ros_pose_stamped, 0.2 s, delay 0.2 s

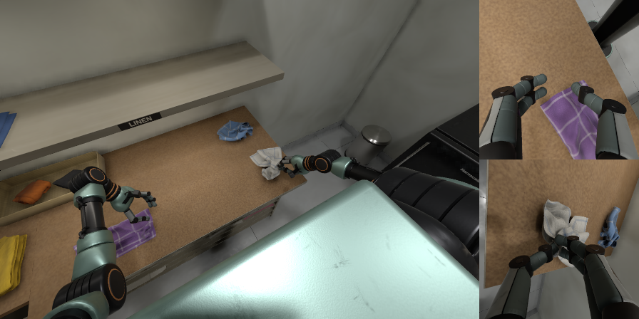R 418 -420 881, 56 22 -80, 76 25 61, 0, tips 0 -7 145, 12 1 145, -12 4 146. L 494 166 890, -28 -34 -90, -85 52 7, 38, tips 0 28 145, 12 -27 146, -12 -27 147. Base. Head -28 55. Camera 117 -35 1586, 50 -27 -82, -47 -88 0
right_pose: {position: {x: 0.4176, y: -0.4198, z: 0.8809}, orientation: {x: 0.551, y: 0.771, z: 0.268, w: 0.175}}
right_gripper: {position: 0.0000}
right_thumb: {thumb_x: 0.0000, thumb_y: -0.0071, thumb_z: 0.1452}
right_index: {index_x: 0.0115, index_y: 0.0014, index_z: 0.1449}
right_middle: {middle_x: -0.0115, middle_y: 0.0042, middle_z: 0.1462}
left_pose: {position: {x: 0.4940, y: 0.1663, z: 0.8903}, orientation: {x: 0.483, y: -0.846, z: 0.082, w: 0.213}}
left_gripper: {position: 0.0375}
left_thumb: {thumb_x: 0.0000, thumb_y: 0.0278, thumb_z: 0.1453}
left_index: {index_x: 0.0115, index_y: -0.0267, index_z: 0.1463}
left_middle: {middle_x: -0.0115, middle_y: -0.0269, middle_z: 0.1466}
base: {forward: 0.0000, left: 0.0000, turn_left: 0.000}
head: {pan: -0.490, tilt: 0.961}

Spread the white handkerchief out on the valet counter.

right_pose: {position: {x: 0.4172, y: -0.4245, z: 0.8805}, orientation: {x: 0.519, y: 0.787, z: 0.286, w: 0.171}}
right_thumb: {thumb_x: 0.0000, thumb_y: 0.0176, thumb_z: 0.1303}
right_index: {index_x: 0.0115, index_y: -0.0148, index_z: 0.1360}
right_middle: {middle_x: -0.0115, middle_y: -0.0142, middle_z: 0.1359}
left_pose: {position: {x: 0.4959, y: 0.1704, z: 0.8894}, orientation: {x: 0.361, y: -0.914, z: 0.069, w: 0.172}}
left_gripper: {position: 0.0377}
left_thumb: {thumb_x: 0.0000, thumb_y: 0.0279, thumb_z: 0.1453}
left_index: {index_x: 0.0115, index_y: -0.0269, index_z: 0.1462}
left_middle: {middle_x: -0.0115, middle_y: -0.0270, middle_z: 0.1466}
base: {forward: 0.0000, left: 0.0001, turn_left: 0.000}
head: {pan: -0.488, tilt: 0.960}
